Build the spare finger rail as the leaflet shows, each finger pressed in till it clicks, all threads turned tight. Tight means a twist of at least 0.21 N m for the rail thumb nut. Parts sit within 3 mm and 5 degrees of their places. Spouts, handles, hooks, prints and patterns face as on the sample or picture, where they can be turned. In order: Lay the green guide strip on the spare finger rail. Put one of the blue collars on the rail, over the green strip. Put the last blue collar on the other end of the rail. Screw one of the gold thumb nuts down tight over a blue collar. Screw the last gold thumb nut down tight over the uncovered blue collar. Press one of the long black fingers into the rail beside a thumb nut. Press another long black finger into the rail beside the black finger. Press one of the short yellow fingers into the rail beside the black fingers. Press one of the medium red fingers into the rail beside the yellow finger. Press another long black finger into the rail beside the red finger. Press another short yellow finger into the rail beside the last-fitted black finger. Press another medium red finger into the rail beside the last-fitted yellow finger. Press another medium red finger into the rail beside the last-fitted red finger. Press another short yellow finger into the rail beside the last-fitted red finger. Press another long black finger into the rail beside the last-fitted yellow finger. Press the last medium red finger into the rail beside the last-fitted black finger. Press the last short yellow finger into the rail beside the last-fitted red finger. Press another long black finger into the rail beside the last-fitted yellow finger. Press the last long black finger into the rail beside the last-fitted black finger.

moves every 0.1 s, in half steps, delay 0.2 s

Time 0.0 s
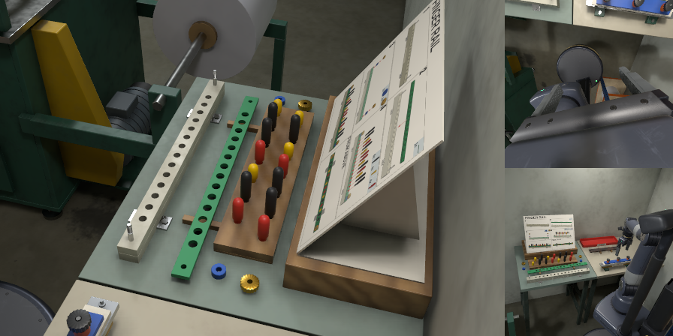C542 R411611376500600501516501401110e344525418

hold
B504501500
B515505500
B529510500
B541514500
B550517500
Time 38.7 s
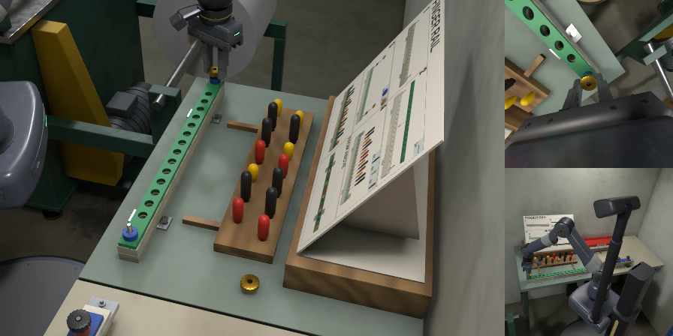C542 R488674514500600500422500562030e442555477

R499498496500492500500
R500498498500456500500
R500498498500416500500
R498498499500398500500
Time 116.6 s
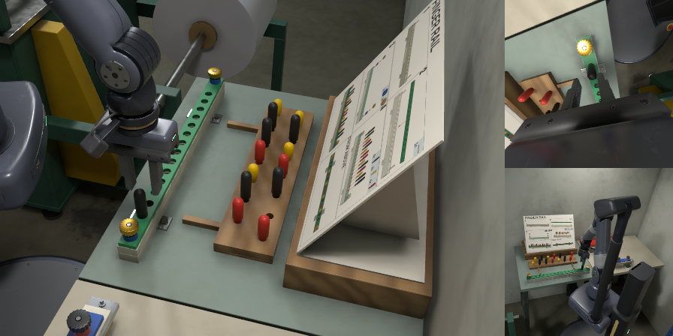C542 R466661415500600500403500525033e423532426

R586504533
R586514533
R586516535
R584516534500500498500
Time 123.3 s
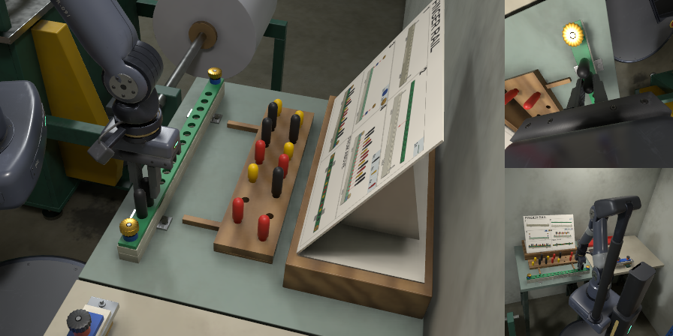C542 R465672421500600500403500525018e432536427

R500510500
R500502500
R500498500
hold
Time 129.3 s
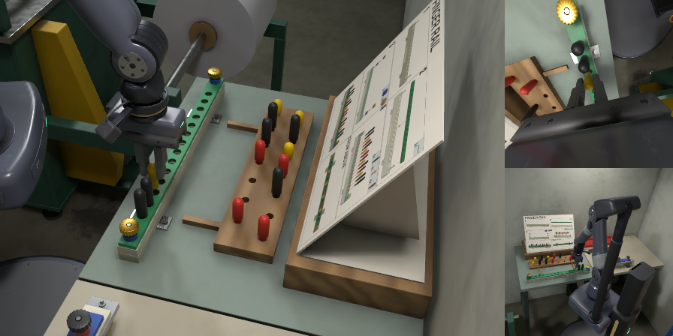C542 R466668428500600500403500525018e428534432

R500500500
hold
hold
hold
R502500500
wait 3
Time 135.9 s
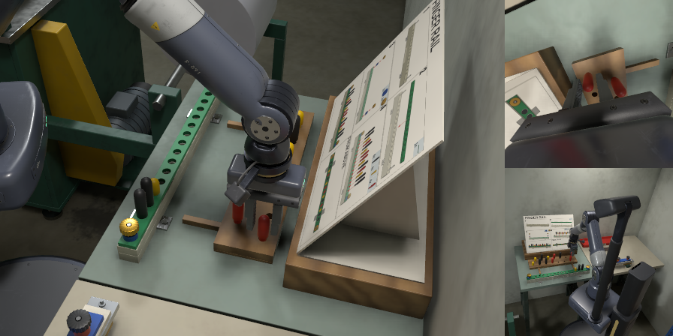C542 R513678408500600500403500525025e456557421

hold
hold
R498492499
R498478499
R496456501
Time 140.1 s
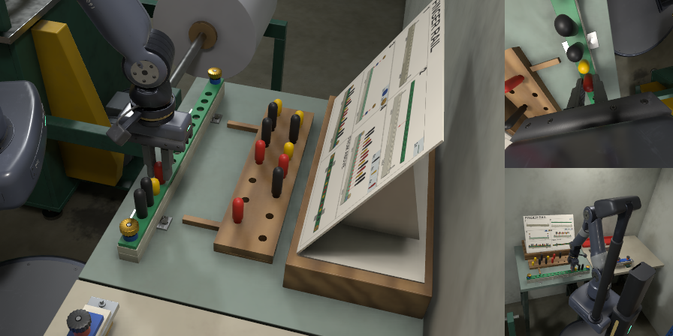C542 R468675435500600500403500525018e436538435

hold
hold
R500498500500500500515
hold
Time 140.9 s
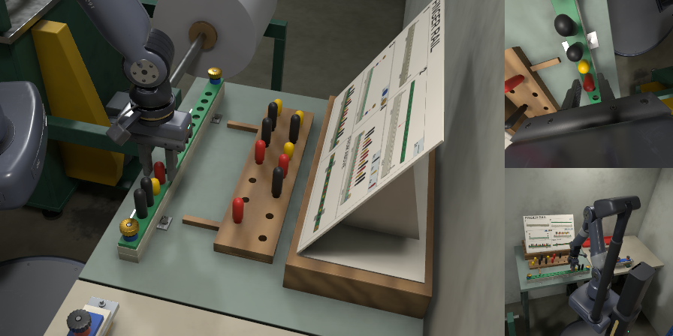C542 R468675435500600500403500525033e435538435

R500466500
R512446499
R531436499
R564458499
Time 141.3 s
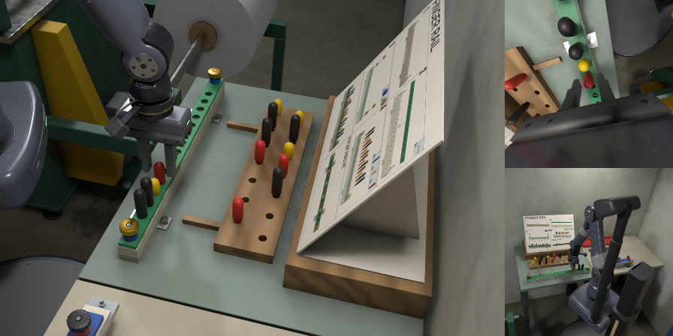C542 R468671435500600500403500525033e432536435

R588490500
R602502499
R602502499
R600502499
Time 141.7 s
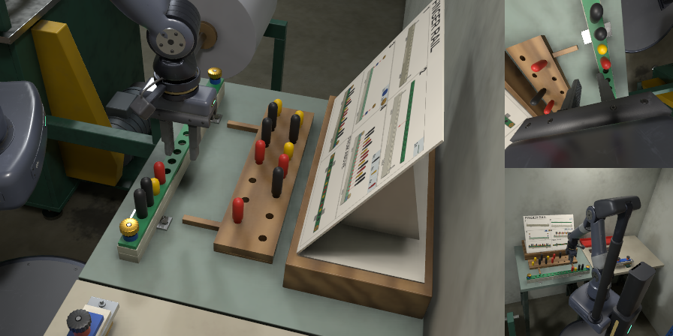C542 R481662434500600500403500525033e431536435

R600504499
R596502498
R590502497
R566508499
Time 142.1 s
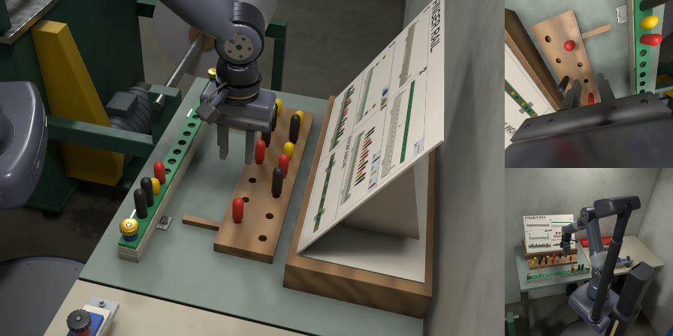C542 R504663434500600500403500525033e444544435

R535514500
R512510499
R502502500
hold
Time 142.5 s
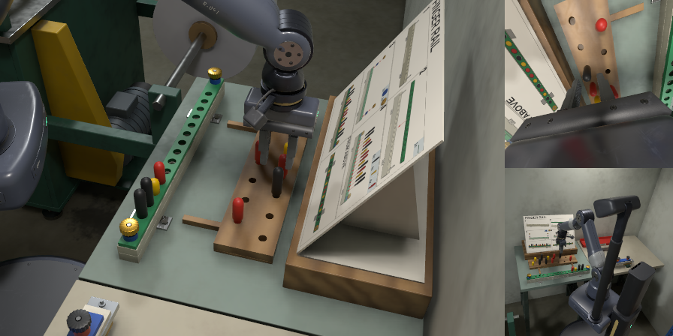C542 R519665433499600500403499525033e454553434

hold
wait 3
R496498499
hold
hold
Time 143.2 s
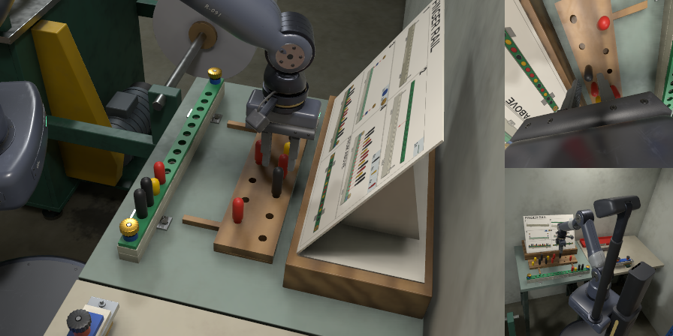C542 R519665433500600500403500525033e454553434

R500498500
R500500500
R498508500
R498518499
R500532498
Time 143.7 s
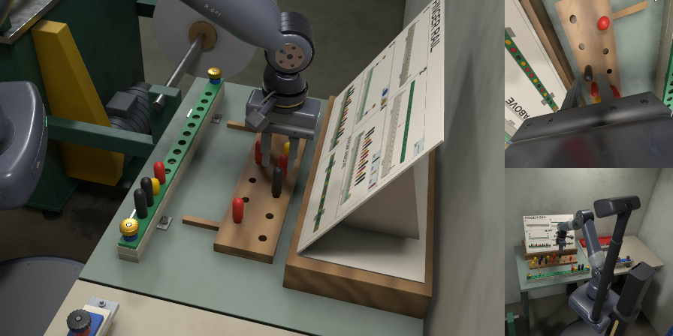C542 R519666433500600500403500525033e454553434

R500538498
R500534500
R498524500
R498512500
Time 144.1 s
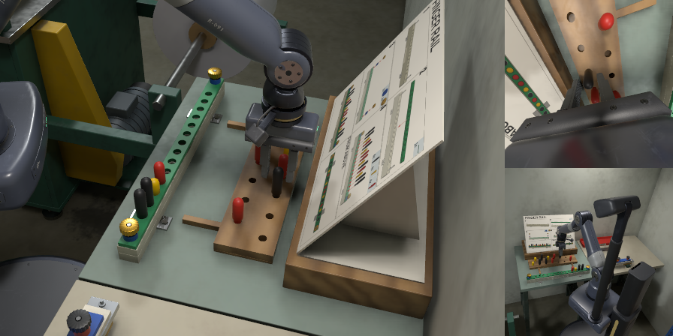C542 R519673433500600500403500525033e457556434

hold
hold
R500498498500500500476
hold
hold
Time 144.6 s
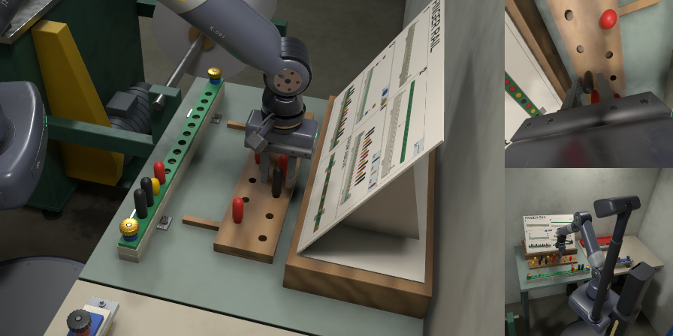C542 R519675433500600500403500525033e458558434

hold
hold
hold
R498496500
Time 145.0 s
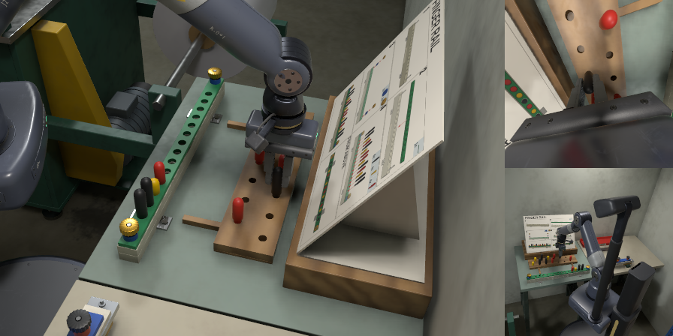C542 R519675433500600500403500525018e458558434

R498482500
R498462499
R494434499
R484418502
R448442508
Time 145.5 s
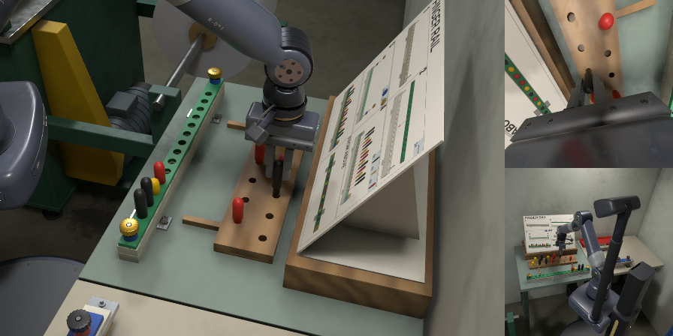C542 R519670433500600500403500525018e457556434

R412480512
R396500514
R396506514
R396508514
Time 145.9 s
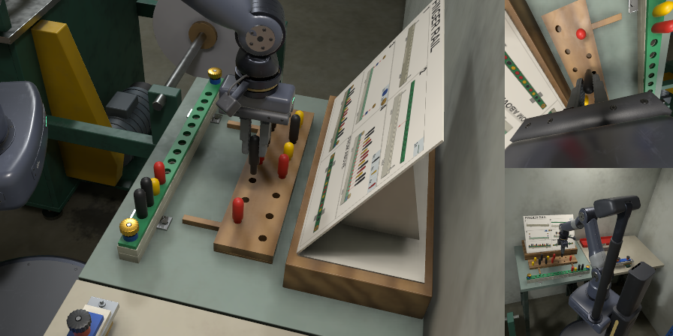C542 R506660435500600500403500525018e445545435

R396508514
R396506514
R404506512
R430510508
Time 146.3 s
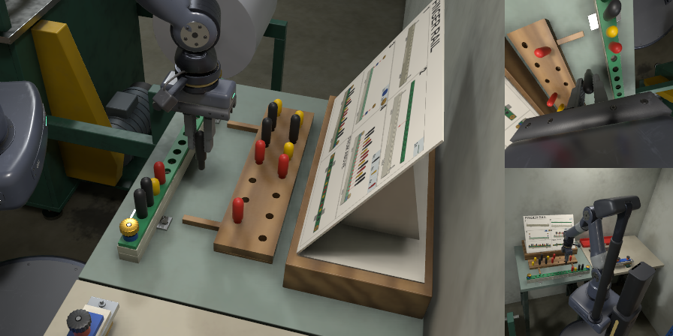C542 R483662439500600500403500525018e433537437

R458512506
R480508503
hold
hold
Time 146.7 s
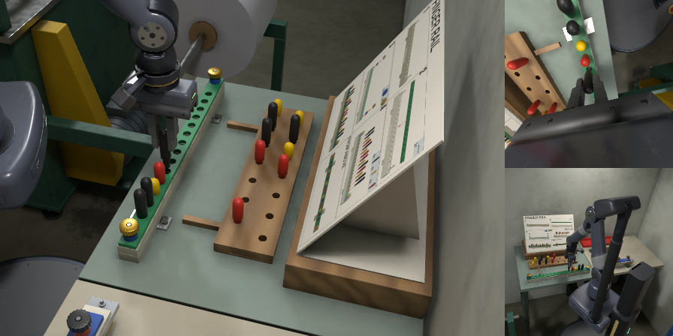C542 R470664441500600500403500525018e426533439

hold
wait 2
R502500500
hold
hold
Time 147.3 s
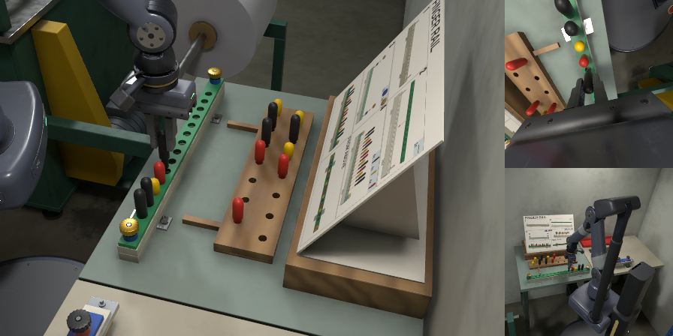C542 R470664441500600500403500525018e426533439

hold
R500510498
R499520496
R499524496
R500526498
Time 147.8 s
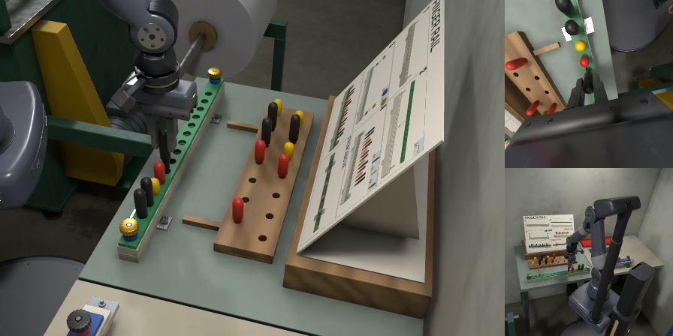C542 R470665441500600500403500525018e427534439

R498528500
R500532500
R500532500
R500534500
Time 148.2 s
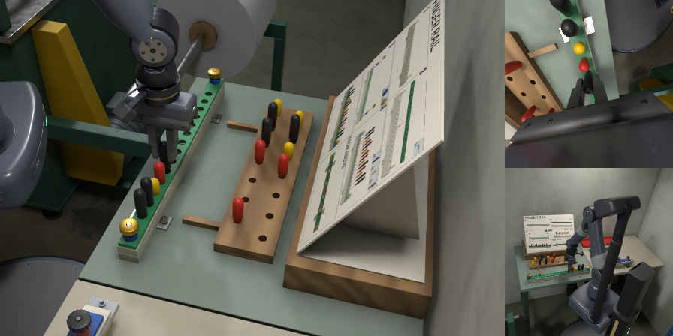C542 R470670441500600500403500525018e432536439

R500526500
hold
R500520500
R500512500
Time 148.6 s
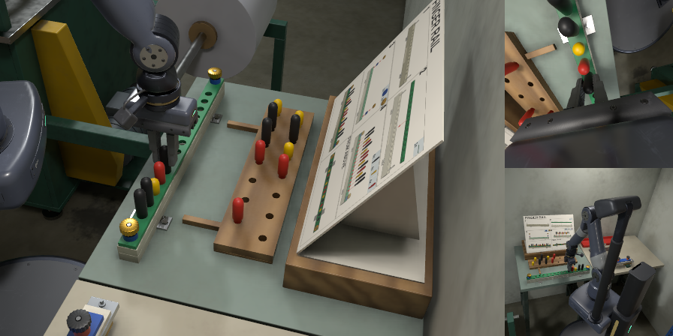C542 R470672441500600500403500525018e434537439

R500504500
R498498500
R498496500
hold
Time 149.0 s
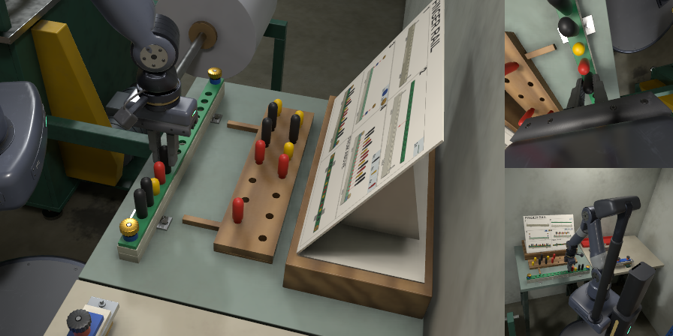C542 R470672441500600500403500525018e434537439

hold
R500496500500500500514
hold
hold
hold
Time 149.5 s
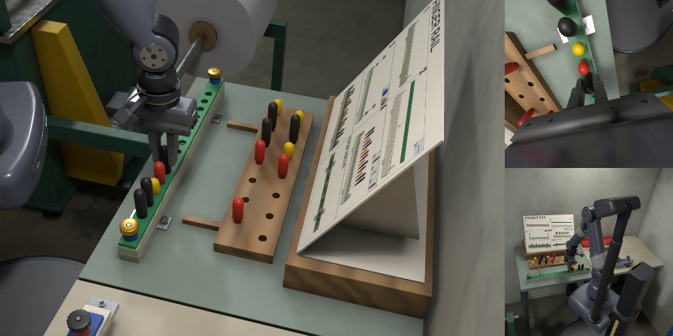C542 R470672441500600499403500525022e434537439

hold
hold
R498492499
R498478499
R506458501
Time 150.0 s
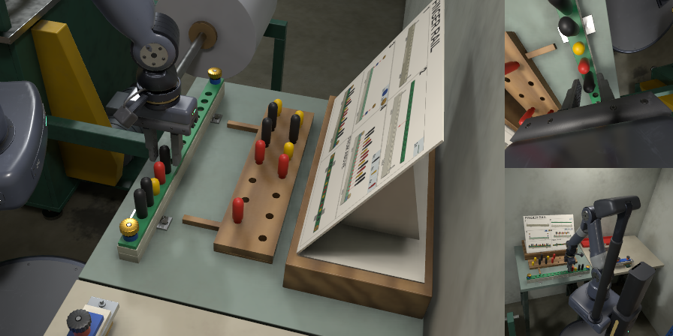C542 R470672441500600500403500525032e433537439

R520440506
R542448515500500500503
R571482522
R589508528
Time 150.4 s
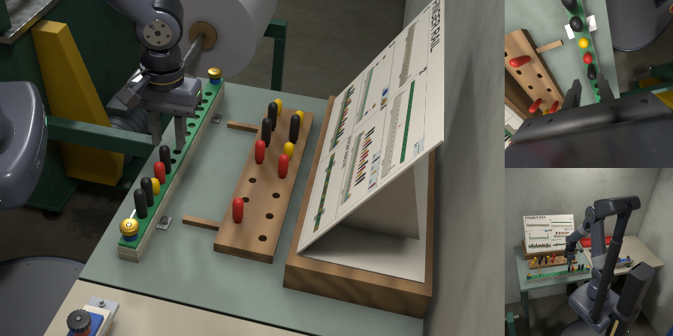C542 R473662442500600500403500525032e426533439

R596514531
R594514531
R593514529
R593512529
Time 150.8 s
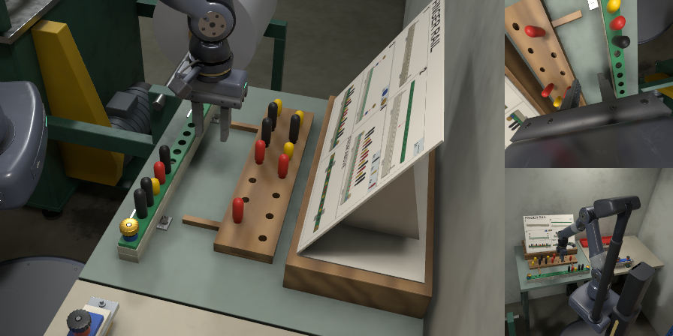C542 R493663448500600499403500525035e436539441

R594512531
R591516530
R586520527
R564524520
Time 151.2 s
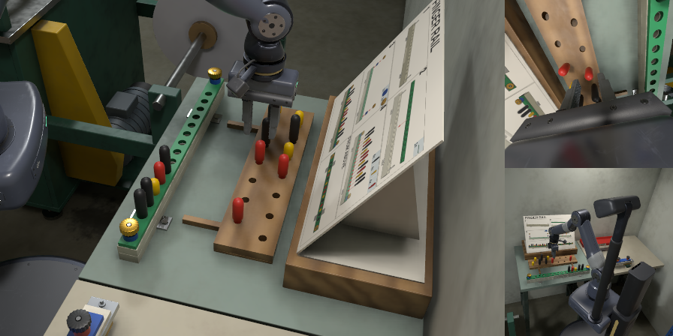C542 R514666455499600499403500525035e450550445

R531528509
R509522502
R500510500
hold
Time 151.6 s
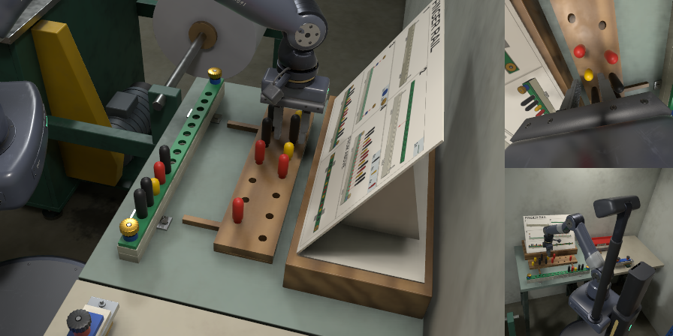C542 R526672458499600499403500525035e460560447

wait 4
R498498499
hold
hold
R498512499
R498526499
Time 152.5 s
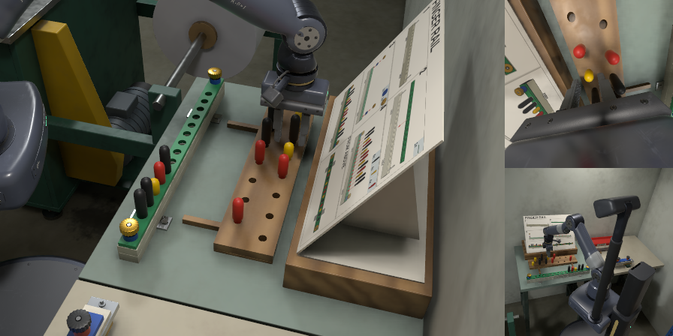C542 R526673458500600500403500525035e460561447

R498532499
R498528499
R498516499
hold
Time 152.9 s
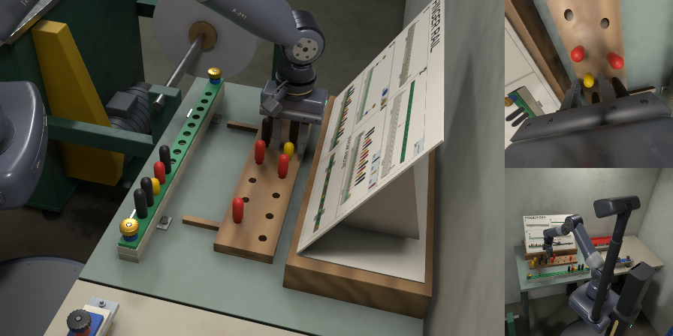C542 R526678458500600500403500525035e462564448

hold
R500498500500500500474
hold
hold
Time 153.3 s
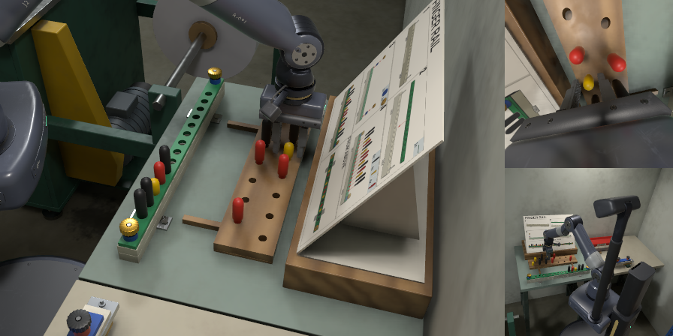C542 R526680458500600500403500525035e463565448

R498498499
hold
hold
R498496499
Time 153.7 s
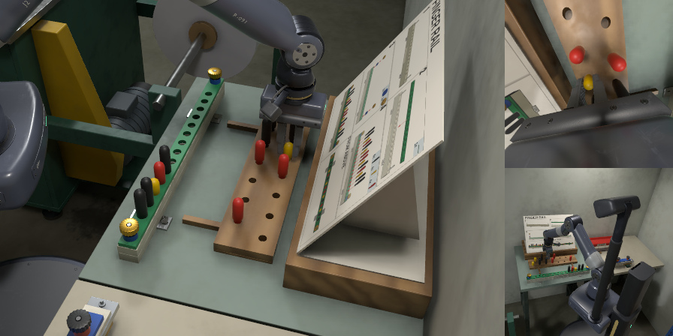C542 R526680458500600499403500525017e463565448

R498484499
R498466499
R493440497
R485420497
R461422493
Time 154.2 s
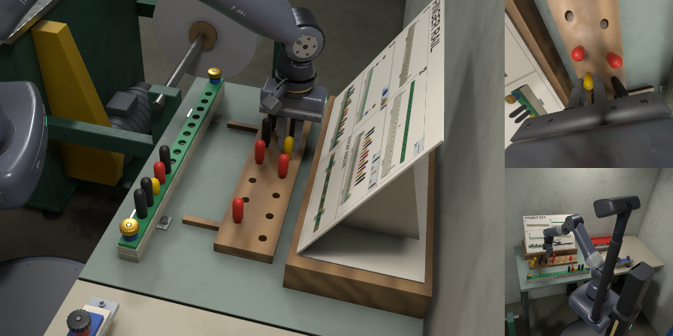C542 R525675458500600500403500525017e461563448

R437436486
R417468480
R407498479
R403512480
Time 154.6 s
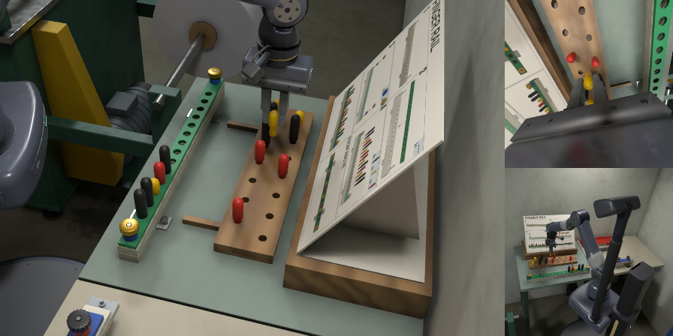C542 R516659456501600500403501525017e451550446

R403516480
R403520480
R402520478
R407518479
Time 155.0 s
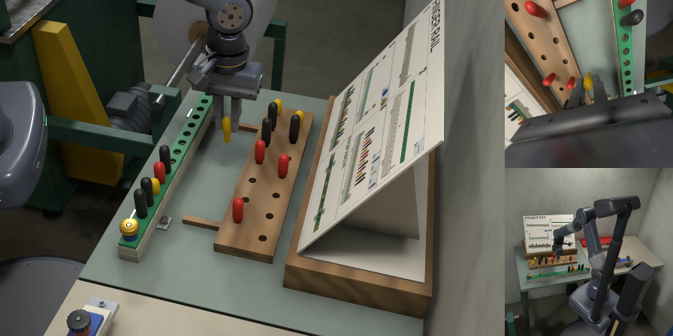C542 R494662452500600500403500525017e439541444

R415518481
R437518486
R463514492
R485508497
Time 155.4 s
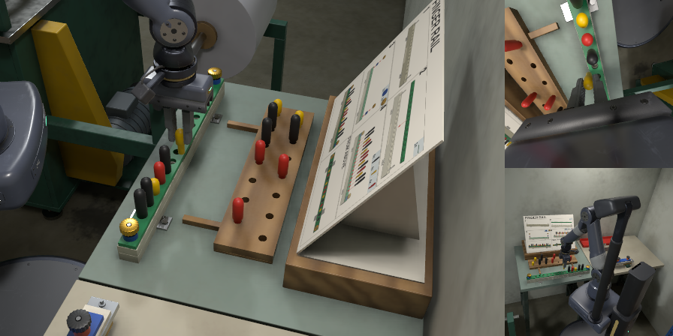C542 R475667449500600500403500525017e431536442

R496502499
hold
hold
R500510498
R501520498
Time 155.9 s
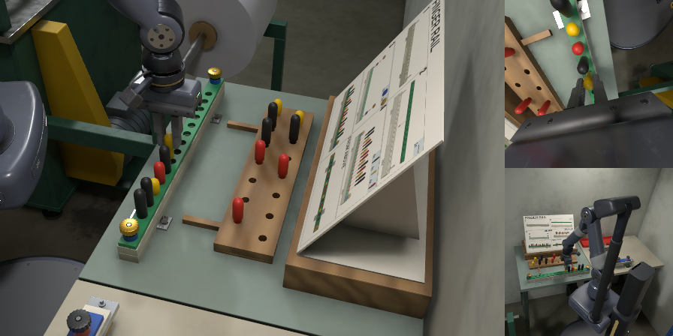C542 R471668448500600499403500525017e431536442

R500526498
R500526498
R500528498
R498530499
